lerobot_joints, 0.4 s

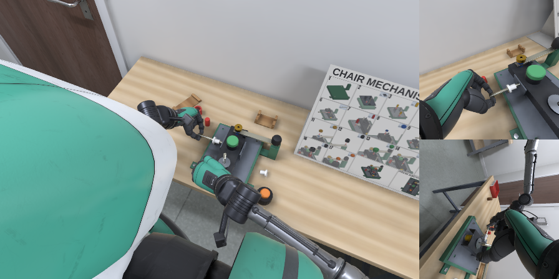R joints 31 55 -76 131 13 -40 -14, 331 -29 945, 61 1 -79, 0 100 0, 56, tips 15 -1 124, 15 96 125, 6 43 74, -10 40 66, -21 39 60. L joints 21 37 -49 98 25 -45 58, 475 89 870, -1 -38 -93, -100 -1 1, 3, tips 16 -35 124, 16 -60 125, 6 -45 62, -10 -43 56, -22 -42 51. Torso joints 397. Base. Camera 9 -166 1664, 49 23 -84, 41 -91 -1
{"right_j1.pos": 31.2, "right_j2.pos": 54.6, "right_j3.pos": -75.9, "right_j4.pos": 131.1, "right_j5.pos": 12.9, "right_j6.pos": -39.7, "right_j7.pos": -14.0, "right_grip.pos": 58, "right_thumb_x.pos": 15.2, "right_thumb_y.pos": -1.4, "right_thumb_z.pos": 124.1, "right_index_x.pos": 14.6, "right_index_y.pos": 95.6, "right_index_z.pos": 125.4, "right_middle_x.pos": 6.4, "right_middle_y.pos": 43.4, "right_middle_z.pos": 74.1, "right_ring_x.pos": -10.0, "right_ring_y.pos": 40.4, "right_ring_z.pos": 65.9, "right_little_x.pos": -21.2, "right_little_y.pos": 39.5, "right_little_z.pos": 59.7, "left_j1.pos": 21.5, "left_j2.pos": 37.3, "left_j3.pos": -48.7, "left_j4.pos": 97.6, "left_j5.pos": 24.9, "left_j6.pos": -45.3, "left_j7.pos": 57.6, "left_grip.pos": 3, "left_thumb_x.pos": 15.8, "left_thumb_y.pos": -35.1, "left_thumb_z.pos": 123.8, "left_index_x.pos": 16.2, "left_index_y.pos": -60.1, "left_index_z.pos": 125.1, "left_middle_x.pos": 6.3, "left_middle_y.pos": -45.2, "left_middle_z.pos": 62.4, "left_ring_x.pos": -10.0, "left_ring_y.pos": -43.2, "left_ring_z.pos": 55.7, "left_little_x.pos": -21.9, "left_little_y.pos": -41.7, "left_little_z.pos": 50.8, "t1.pos": 397.0, "forward.pos": 0.0, "left.pos": 0.0, "turn_left.pos": 0.0}

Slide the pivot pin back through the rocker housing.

{"right_j1.pos": 31.2, "right_j2.pos": 54.6, "right_j3.pos": -76.0, "right_j4.pos": 131.1, "right_j5.pos": 12.9, "right_j6.pos": -39.7, "right_j7.pos": -14.0, "right_grip.pos": 58, "right_thumb_x.pos": 15.4, "right_thumb_y.pos": -1.5, "right_thumb_z.pos": 124.1, "right_index_x.pos": 14.8, "right_index_y.pos": 96.3, "right_index_z.pos": 125.4, "right_middle_x.pos": 6.7, "right_middle_y.pos": 43.5, "right_middle_z.pos": 73.3, "right_ring_x.pos": -10.0, "right_ring_y.pos": 40.3, "right_ring_z.pos": 65.1, "right_little_x.pos": -21.7, "right_little_y.pos": 39.5, "right_little_z.pos": 59.3, "left_j1.pos": 21.7, "left_j2.pos": 35.2, "left_j3.pos": -49.0, "left_j4.pos": 97.0, "left_j5.pos": 23.1, "left_j6.pos": -46.2, "left_j7.pos": 58.3, "left_grip.pos": 0, "left_thumb_x.pos": 18.1, "left_thumb_y.pos": -51.0, "left_thumb_z.pos": 118.0, "left_index_x.pos": 18.5, "left_index_y.pos": -44.1, "left_index_z.pos": 119.1, "left_middle_x.pos": 6.3, "left_middle_y.pos": -45.2, "left_middle_z.pos": 62.3, "left_ring_x.pos": -10.1, "left_ring_y.pos": -43.5, "left_ring_z.pos": 55.5, "left_little_x.pos": -21.5, "left_little_y.pos": -41.7, "left_little_z.pos": 50.7, "t1.pos": 397.0, "forward.pos": 0.1, "left.pos": 0.0, "turn_left.pos": 0.0}
